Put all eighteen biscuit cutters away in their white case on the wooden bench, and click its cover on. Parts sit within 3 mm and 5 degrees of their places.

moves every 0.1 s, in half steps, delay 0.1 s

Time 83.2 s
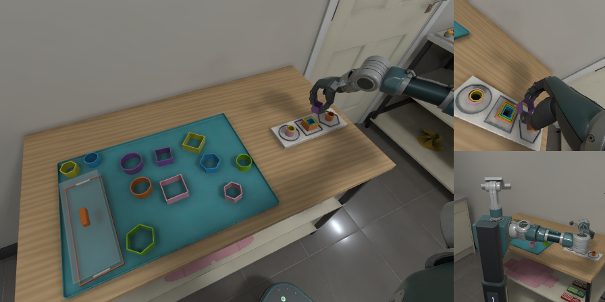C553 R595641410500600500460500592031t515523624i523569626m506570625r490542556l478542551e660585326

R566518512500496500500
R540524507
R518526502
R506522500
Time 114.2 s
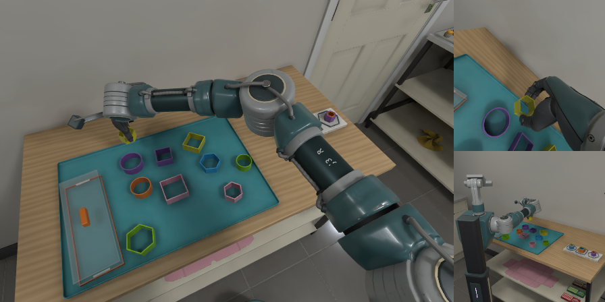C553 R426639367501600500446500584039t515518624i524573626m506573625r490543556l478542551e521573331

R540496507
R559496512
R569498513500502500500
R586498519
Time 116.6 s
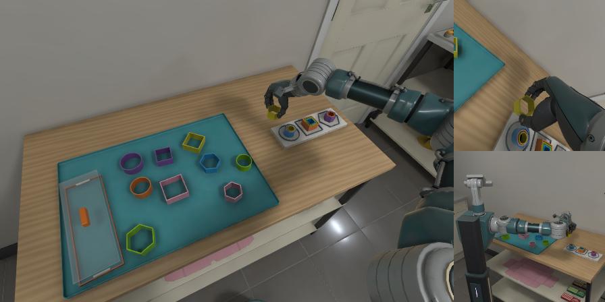C553 R553639400500600500454500589039t516518624i524573626m506572626r490543556l478542551e619580318

R606498524500502500500t500512498e530516468
R607500522500504500500
R607500522
R606498524500502500500
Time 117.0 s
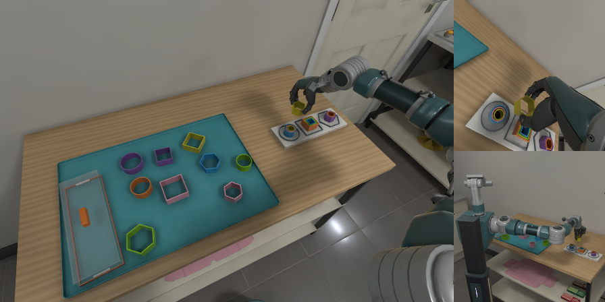C553 R576639405500600500456500590039t515518624i524573626m506572626r490543556l478542551e625582311

R606498524500502500500
R606502524
R602508522501502498500e497510501
R583520518
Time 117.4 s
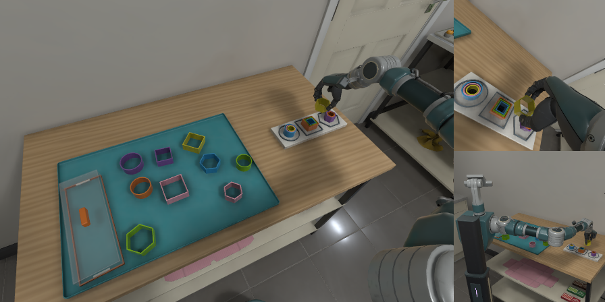C553 R596640410500600500457500590039t515518624i524573626m506572626r490543556l478542551e626584309

R557530511
R532532505502502501500
R515528501
R503520499
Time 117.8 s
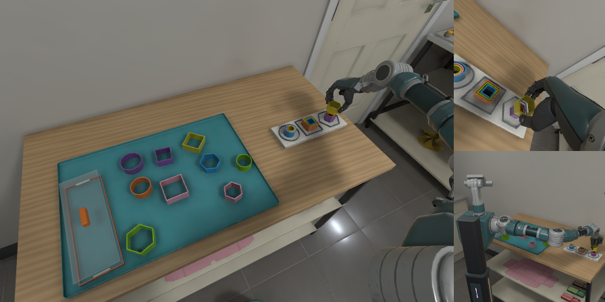C553 R605646413499600500458500591039t515518624i524573626m506572626r490543556l478542551e625585310

R499512497
Rt499512498
R499500496
hold
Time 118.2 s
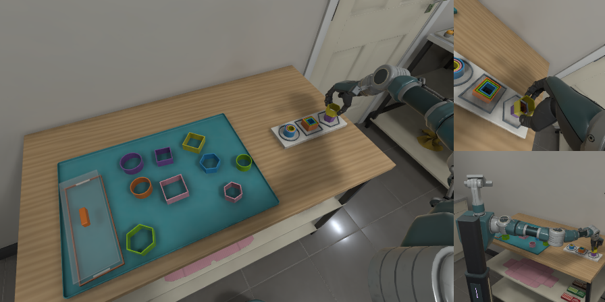C553 R605648413500600500458500591039t514518624i524573626m506573626r490543556l478542551e625585311

R498498495
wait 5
R498498495
R496498494
hold
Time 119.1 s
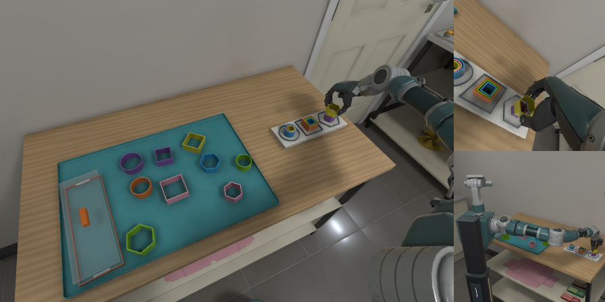C553 R604648413500600500458500591039t514519624i524573626m506573626r490543556l478542551e625585311

hold
Rt502512498
hold
R501498498500498500500
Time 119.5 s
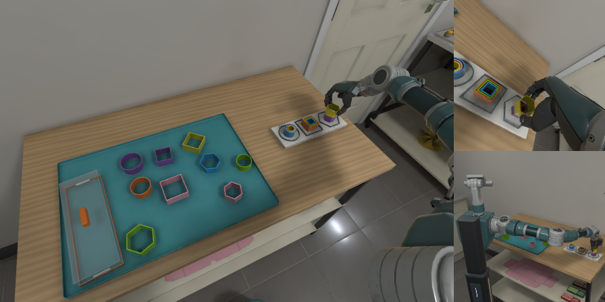C553 R604649413500600500458500591039t515518624i524573626m506573626r490543556l478542551e625585311

hold
R501502498500498500500
R499506496
R499508496
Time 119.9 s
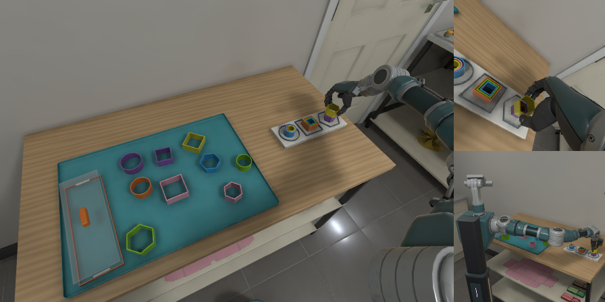C553 R605650413500600500456500590039t515518624i524573626m506573626r490543556l478542551e624585311

R499508496
R498508495
R498506495
R497506497
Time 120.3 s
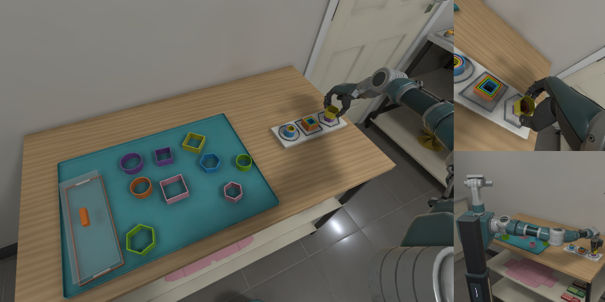C553 R605652413500600500456500590039t515518624i524573626m506573626r490543556l478542551e624585312

R499508497
R499508496
R498506495500502500500
R498506495
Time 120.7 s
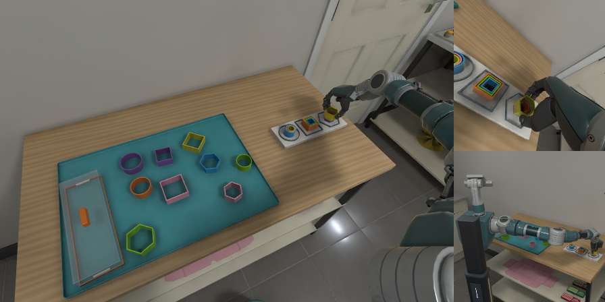C553 R605654413500600500457500590039t515518624i524573626m506573626r490543556l478542551e624585312

R498508495
R498508495
R498506495
R499506496
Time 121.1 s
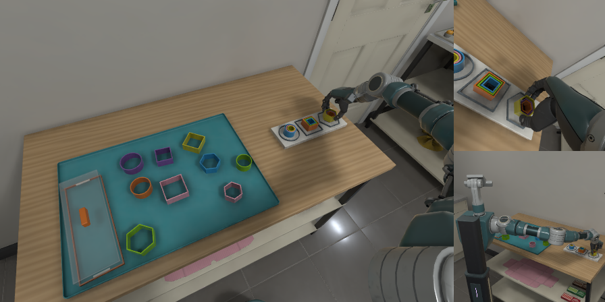C553 R604656413500600500457500590039t515518624i524573626m506573626r490543556l478542551e623585313

R499506496
hold
hold
hold
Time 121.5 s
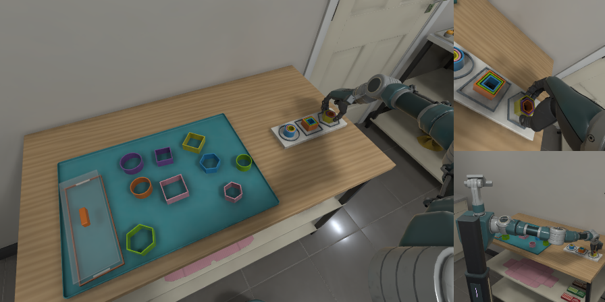C553 R604657413500600500457500590039t515518624i524573626m506573626r490543556l478542551e623585313

R498500495t500506499i500497499m500497499
Rt500499500i500499500m500499500
R499502496i500501500m500501500
Rt500499500i500502500m500502500
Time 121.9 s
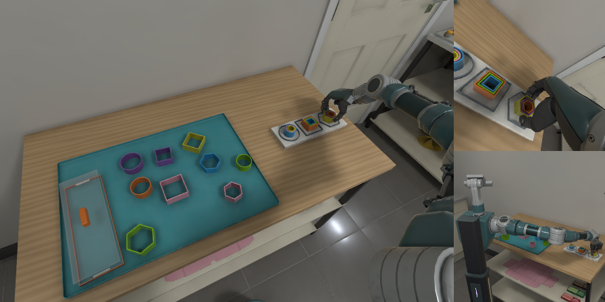C553 R604658413500600500457500590042t515516624i524574626m506574626r490543556l478542551e623584314

Rt500499500i500503500m500503500
R498492495t500497500i500503500m500503500
R498478493t500492500i500509500m500509500r500498504l500499503
R496464492t500492500i500509500m500510500r500499503
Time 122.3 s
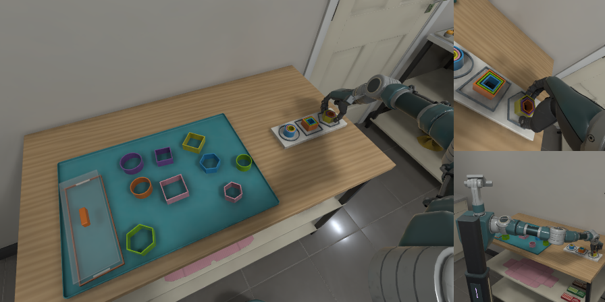C553 R604656413500600500457500590050t515513624i524578626m506578626r490543557l478541551e623584313

R484452484t500495500r500498507l501498506
R466446476500498500500r500500504
R443454462r500500504l500500503
R423468448500496500500r500500502l500500502e520506473
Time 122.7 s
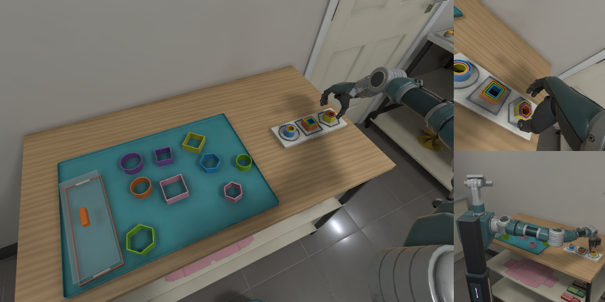C553 R596646407500600500456500590062t515508624i524585625m506586626r490541563l478540557e627584308

R410484442500496500500r500500502l500500502
R406492440500496500500
R408498441498496499500r500499501
R408500441500496500500r500499501
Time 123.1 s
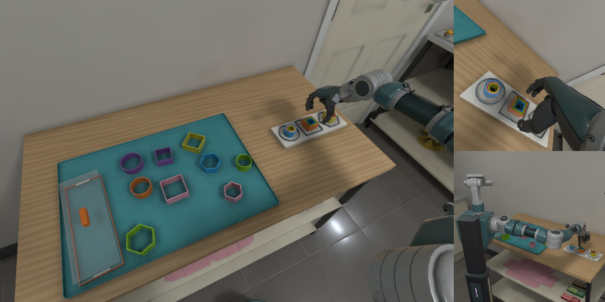C553 R579644397500600500454500589062t515508624i524585625m506586626r490541565l478539559e630583304

R408500441500496500500e499500502
R409498439499496502500e496502507
R408498441499494502500e492502512
R406498440
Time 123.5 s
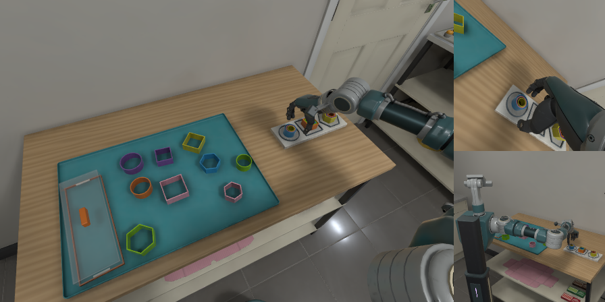C553 R558645383500600501451500587062t515508624i524585625m506586626r490540566l478539559e630583305

R408500441498496499500
R408498441498496499500
R408500441500496500500
R408498441500496500500
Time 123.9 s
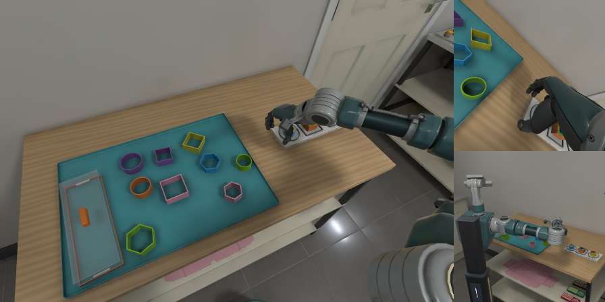C553 R538645371500600500448500586062t515508624i524585625m506586626r490540566l478539559e625581311

R408498441500494500500
R412500442
R426510451500496500500
R443520462
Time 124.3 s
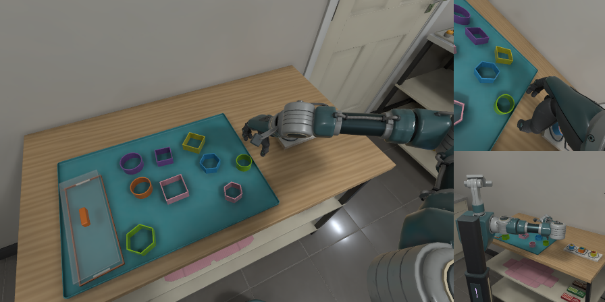C553 R521646360501600500446500584062t515508624i524585625m506586626r490540566l478539559e615579321

R466526476
R484526486
R496520494
R499512496
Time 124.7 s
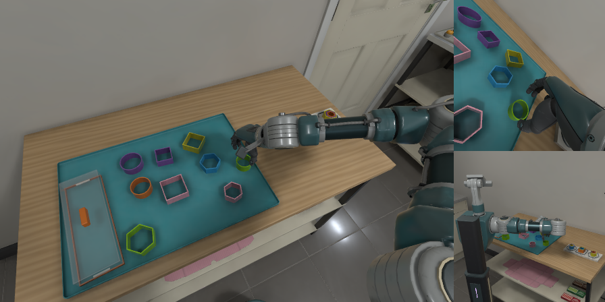C553 R518651358500600500446500584062t515508624i524585625m506586626r490540566l478539559e611578325

R501504498
hold
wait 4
R503500499
hold
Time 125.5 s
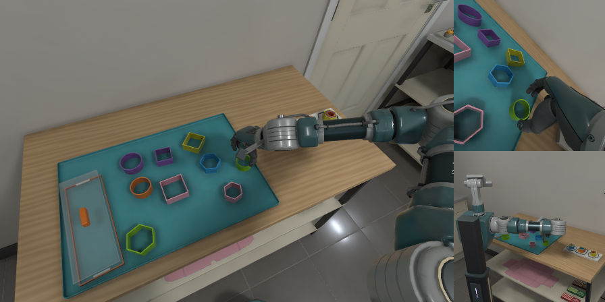C553 R518652358500600500446500584062t515508624i524585625m506586626r490540566l478539559e610579325

hold
hold
R503504499
R504512499
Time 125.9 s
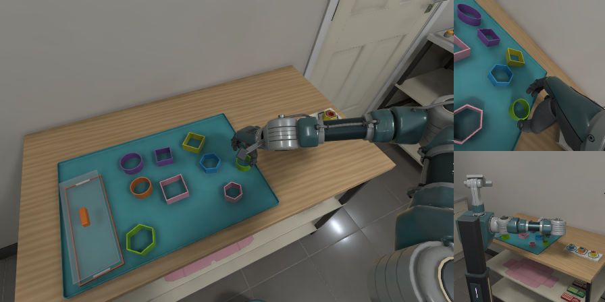C553 R518652358500600500445500584062t515508624i524585625m506586626r490540566l478539559e611579324

R505530498
R503544497
R501536498
R501518498
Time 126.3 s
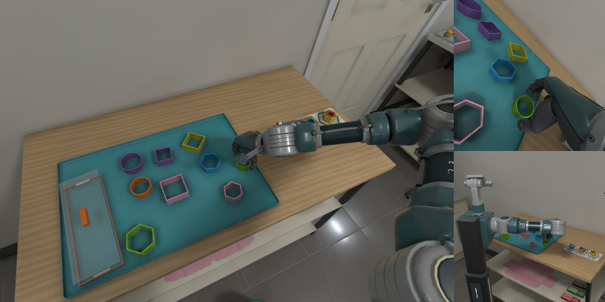C553 R519659358500600500446500584062t515508624i524585625m506586626r490540566l478539559e609579326

R499506496
hold
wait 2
Rt500505500i500495500m501495500
hold
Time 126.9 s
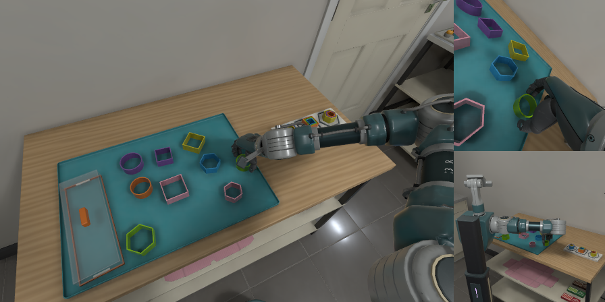C553 R519660358500600500446500584060t515509624i524584625m506585626r490540566l478539559e609579326

Rt500505500i500495500m500494500
Rt500504500i500495500m500494499
Rt500504500i500495500m500494499
Rt500504500i500495500m500494500
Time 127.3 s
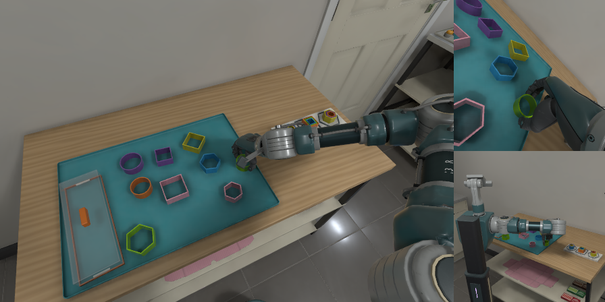C553 R519660358500600500446500584049t515514624i524578626m506578625r490540566l478539559e609579326

Rt500501500i500499500m500499500
Rt501506499i499498499m500499499
Rt501511499i499497500m500497499r500500497l501500497
Rt501512499i499495500m500495499
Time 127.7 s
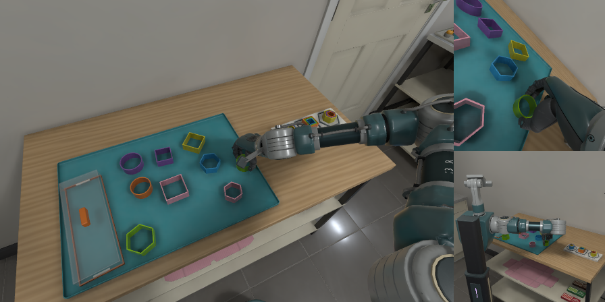C553 R519660358500600500446500584047t515515624i524577625m507577625r490540565l479539559e609579326

R501490498i499494499r500500497
R501476498t500512499i499492499m500492499r500500497l501500498
R506458502l501501498
R516442510m500493498r500500497l500500498
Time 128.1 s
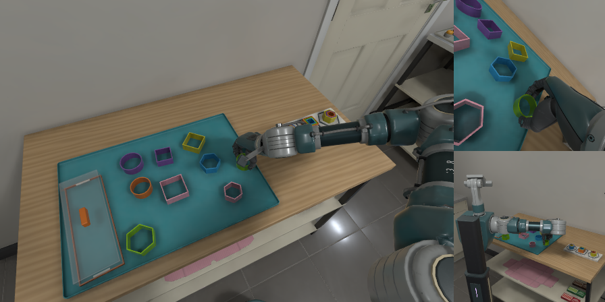C553 R519657358500600500446500584046t515515625i524576625m507576626r490540561l479539555e610579325

R536436525500502500500t501513498i500494499m500494498r500500497l500500498
R556440540500506500500e548508457
R572452554500508500500r500501498l500501498e547512455
R580466561500508500500e542516457
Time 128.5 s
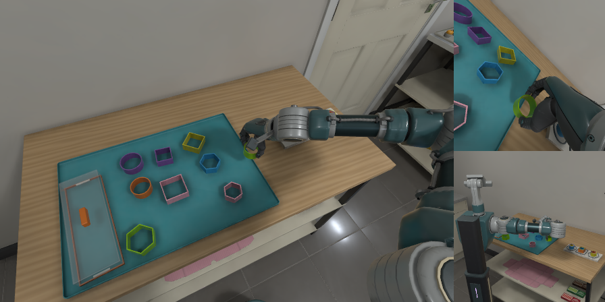C553 R530644367500600500449500586046t515515624i524576625m507576625r490540558l479540553e620580317

R582480564500508500500
R584492563500508500500r499501499l500501499
R586496563500508500500
R585498565500508500500
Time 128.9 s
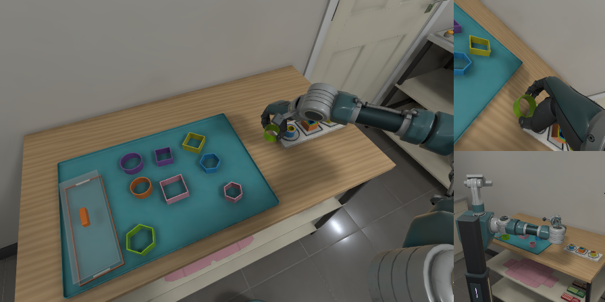C553 R548641381500600500453500588046t515515624i524576625m507576625r490542557l478541551e626582310

R577504558502508501500r500501499
R560514546502506501500e504506495
R541522529503506499500
R522526516
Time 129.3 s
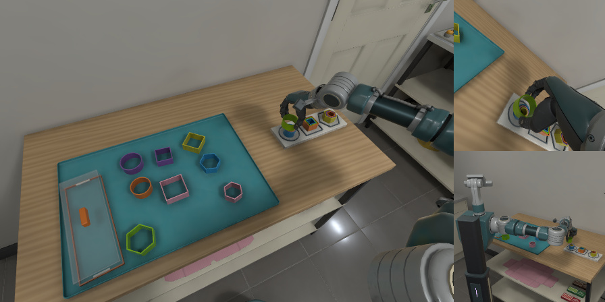C553 R560644391500600500457500590046t515515624i524576625m507576625r490542556l478541551e627582309

R509524505
R501518498500500500500
R499508497
R499502497
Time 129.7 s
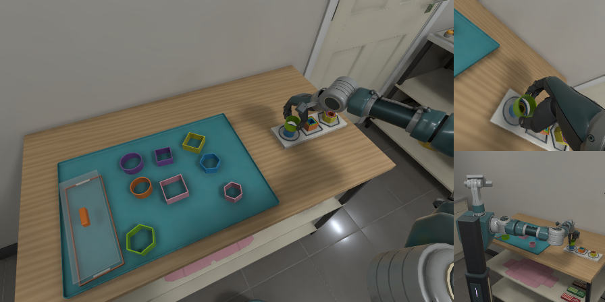C553 R562648393500600500458500591046t515515624i524576625m507576625r490542556l478541551e626582309

hold
hold
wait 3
R501502498
R501506498
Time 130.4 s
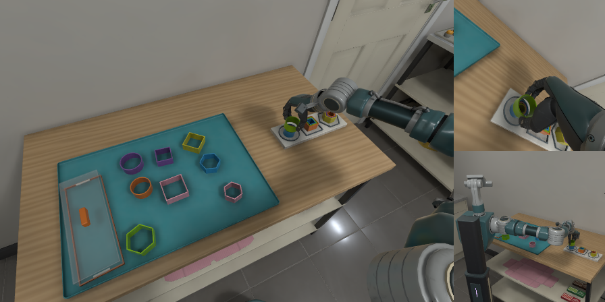C553 R562649393500600500458500591046t515515624i524576625m507576625r490542556l478541551e626582310

R501508498
R499508497
R499508497
R499510497
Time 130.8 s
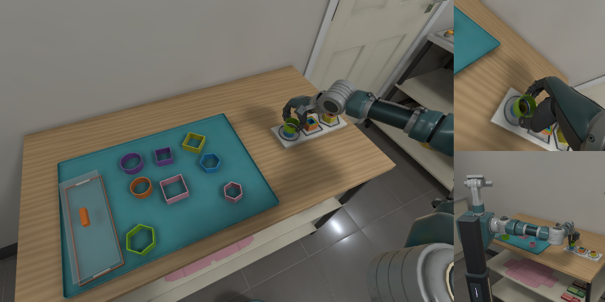C553 R562651393500600500458500591046t515515624i524576625m507576625r490542556l478541551e626582310

R501510496
R501510496
R501510496
R499510497
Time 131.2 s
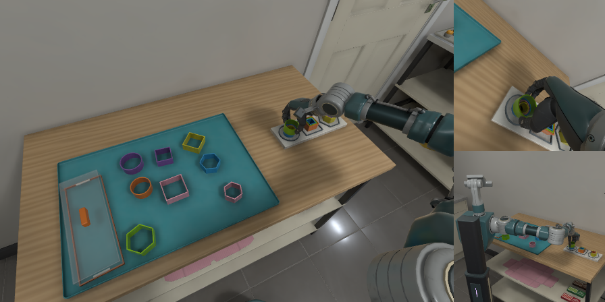C553 R563653393500600500458500591046t515515624i524576625m507576625r490542556l478541551e626582311

R499508497
R499508496
R499510496
R499510497
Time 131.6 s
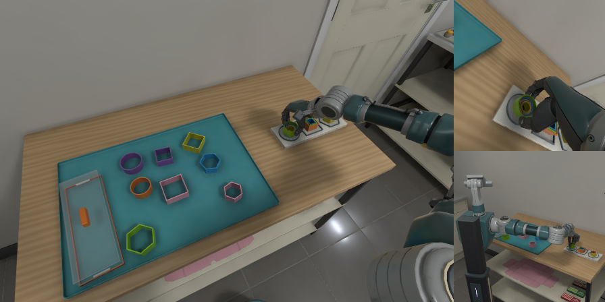C553 R562655393500600500458500591046t515515624i524576625m507576625r490542556l478541551e625581311

R501510498
R501506498
hold
hold
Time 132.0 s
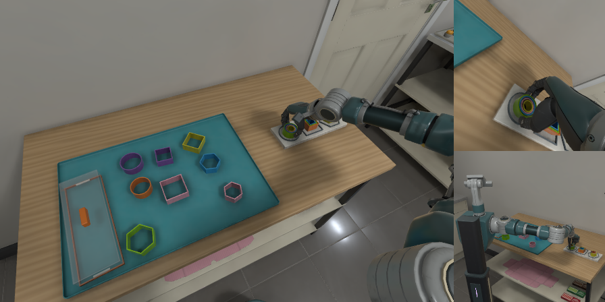C553 R563657393500600500458500591046t515515624i524576625m507576625r490542556l478541551e625581312

hold
R499500497t501506499i499497499m500497499
R499502497t499500500i500499500m500499500
Rt500499500i500501500m500501500
R499500496t500499500i500502500m500502500
Rt500498500i500503500m500503500
R499496496t500498500i500503500m500503500
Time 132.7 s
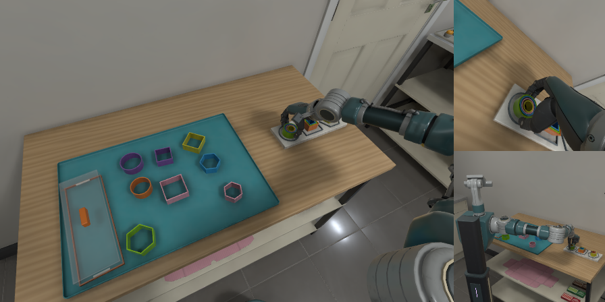C553 R562658393500600500458500591052t515512624i524579625m507579625r490542556l478541551e625581312

R499482497t500494500i500508500m500507500r500500503l500499501
R497466497t500496500r500499504l501498505
R484452492r500497504l500499504
R464446488i500501500r500499505l500499503
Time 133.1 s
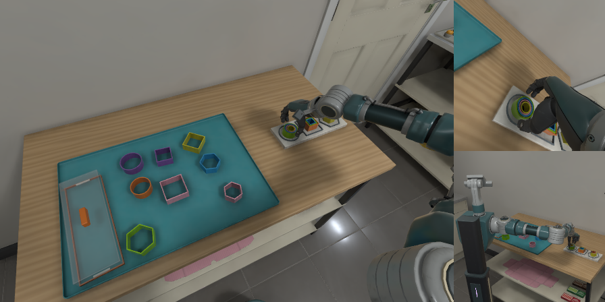C553 R561652393500600500458500591062t514508624i524585625m507585625r490541560l478540555e625581311

R435456480r500499505l500500502
R410472473500502500500
R396486471l501500502
R394494470500502500500r500500502
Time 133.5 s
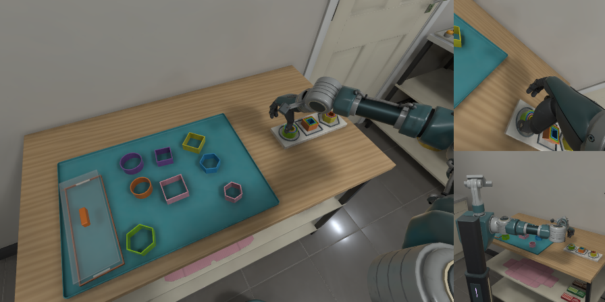C553 R544645388500600500459500591063t514508624i524586625m507585625r490540565l478540557e620580316

R394498470500502500500r500500501l500500502
R395500468500504500500
R395498468l500500501e431484553
R397498469500502500500
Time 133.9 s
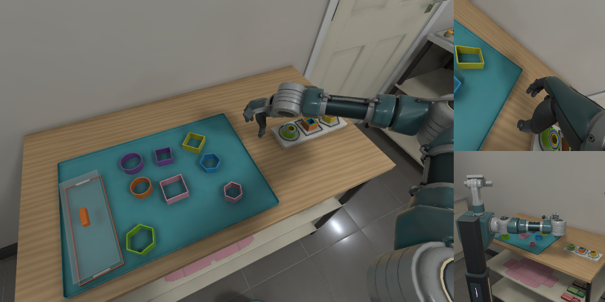C553 R522645382500600500461500592063t514508624i524586625m507585625r490540566l478539559e607577327

R396498471500502500500
R397500469500502500500
R396496471500502500500
R397496469500502500500
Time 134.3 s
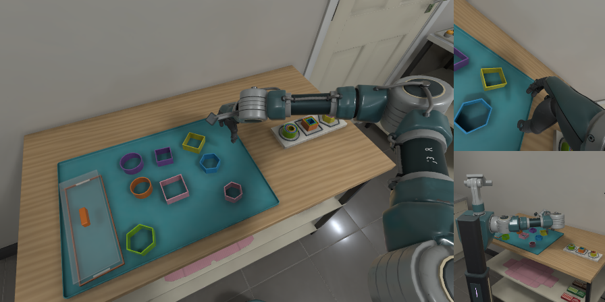C553 R497645375500600500463501593063t514508624i524586625m507585625r490540566l478539559e589576336

R395498468
R395498468502502501500
R397498469
R397496469500502500500
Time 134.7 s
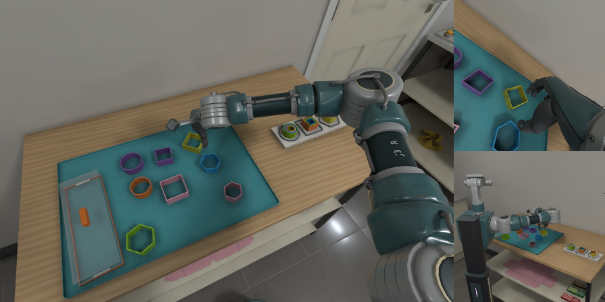C553 R478645370500600500464500593063t514508624i524586625m507585625r490540566l478539559e568576340

R397496469500504500500
R398500469
R415510475
R437518480
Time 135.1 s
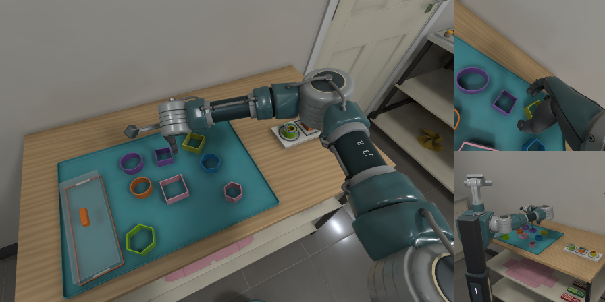C553 R455647364501600500465501594063t514508624i524586625m507585625r490540566l478539559e548578340

R462522487
R482524492
R495520496502502501500
R499514497
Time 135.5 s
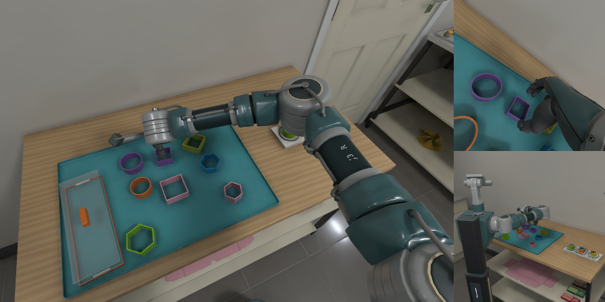C553 R451651363500600500466500594063t514508624i524586625m507585625r490540566l478539559e542581338

hold
hold
hold
R503500499500502500500
R503506499500504500500
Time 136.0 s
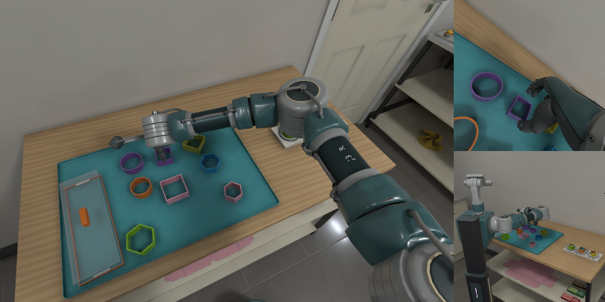C553 R452653363500600500467500594063t514508624i524586625m507585625r490540566l478539559e541582338

R501530498500506500500
R501550498
R501546498
R501524496
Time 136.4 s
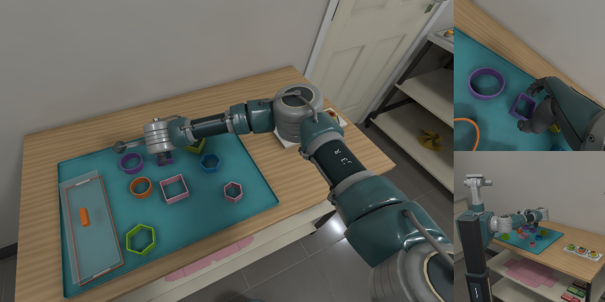C553 R452661363500600500469500595063t514508624i524586625m507585625r490540566l478539559e540586337

R501506496
hold
hold
Rt501505500i499495500m500495500
hold
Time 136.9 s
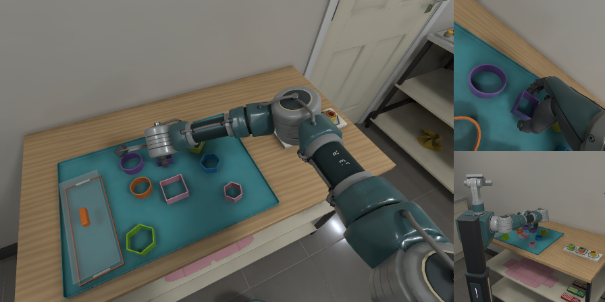C553 R452662363500600500469500595063t514508624i524585625m507585625r490540566l478539559e540587337

Rt500505500i500495500m500495500
Rt500504500i500495500m500495500
Rt500504500i500495500m500495500
Rt500499500i500495500m500495500
